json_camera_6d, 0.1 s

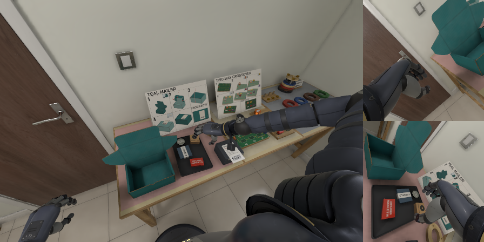R 116 98 700, -18 57 80, -89 -44 11, 66, tips 15 8 124, 21 89 126, 4 89 125, -12 89 122, -28 90 109. L -391 313 475, -6 32 95, 13 94 -31, 24, tips 15 -27 124, 21 -66 126, 4 -66 125, -12 -67 122, -28 -69 109. Base. Camera 736, 0 -69 -72
{"right": {"position": [0.116, 0.098, 0.700], "rotation": [-0.415, 0.693, -0.589, -0.891, -0.440, 0.110], "gripper": 0.066, "thumb": [0.015, 0.008, 0.124], "index": [0.021, 0.089, 0.126], "middle": [0.004, 0.089, 0.125], "ring": [-0.012, 0.089, 0.122], "little": [-0.028, 0.090, 0.109]}, "left": {"position": [-0.391, 0.313, 0.475], "rotation": [0.989, -0.104, 0.103, 0.132, 0.942, -0.310], "gripper": 0.024, "thumb": [0.015, -0.027, 0.124], "index": [0.021, -0.066, 0.126], "middle": [0.004, -0.066, 0.125], "ring": [-0.012, -0.067, 0.122], "little": [-0.028, -0.069, 0.109]}, "base": [0.000, 0.000, 0.000]}

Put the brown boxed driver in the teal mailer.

{"right": {"position": [0.114, 0.093, 0.709], "rotation": [-0.358, 0.707, -0.611, -0.919, -0.382, 0.097], "gripper": 0.068, "thumb": [0.015, 0.005, 0.124], "index": [0.021, 0.088, 0.126], "middle": [0.004, 0.088, 0.125], "ring": [-0.012, 0.089, 0.122], "little": [-0.028, 0.091, 0.109]}, "left": {"position": [-0.391, 0.313, 0.474], "rotation": [0.989, -0.104, 0.103, 0.131, 0.942, -0.310], "gripper": 0.024, "thumb": [0.015, -0.027, 0.124], "index": [0.021, -0.066, 0.126], "middle": [0.004, -0.067, 0.125], "ring": [-0.012, -0.067, 0.122], "little": [-0.028, -0.069, 0.109]}, "base": [0.000, 0.000, 0.001]}
